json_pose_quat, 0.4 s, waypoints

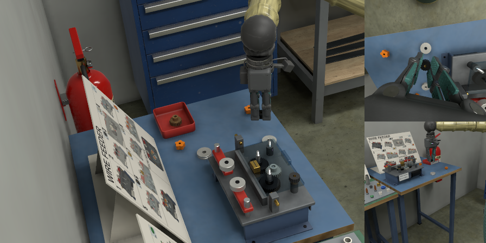R 674 -322 117, 0 0 -100, 65 76 0, 21. Camera 1400 611 1009, -37 -70 -61, -84 53 -11
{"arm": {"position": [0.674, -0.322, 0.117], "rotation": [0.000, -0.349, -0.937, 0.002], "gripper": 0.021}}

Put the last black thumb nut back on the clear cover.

{"arm": {"position": [0.712, -0.254, 0.169], "rotation": [0.000, 0.079, -0.997, 0.001], "gripper": 0.000}}
